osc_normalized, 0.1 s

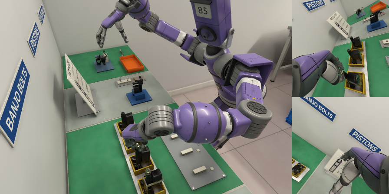R 586 -121 1182, 0 0 -100, 100 0 0, 96, tips 15 -12 123, 21 106 124, 4 106 125, -13 107 122. L 626 286 934, 0 -1 -100, -59 81 0, 12, tips 14 -34 124, 24 -63 125, 6 -59 124, -10 -43 56. Base. Camera 733 726 1491, -26 -76 -59, -94 35 -4

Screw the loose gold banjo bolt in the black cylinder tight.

[0.000, 0.000, 0.000, 0.000, 0.000, 0.000, -1.00, 0.000, 0.000, 0.000, 0.000, 0.000, 0.000, 0.000, 0.000, 0.000, 0.000, 0.000, 0.000, -0.002, -0.005, -0.003, -0.010, 0.005, 0.289, 0.55, 0.006, 0.005, -0.001, 0.000, 0.006, -0.001, 0.000, 0.000, 0.000, 0.000, 0.000, 0.000, 0.000, 0.000, 0.000]
